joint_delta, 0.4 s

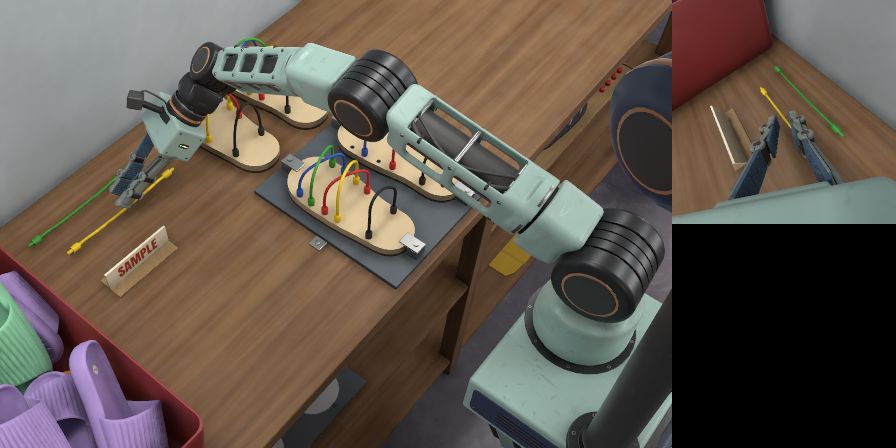R joints -5 71 -10 51 64 55 80, 775 189 58, 28 64 -72, 92 -40 0, 20. Torso joints 352. Base. Camera -82 661 1191, 38 -46 -80, -77 -64 0

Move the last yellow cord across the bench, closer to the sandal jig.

R497535503468499488499500 B500500500
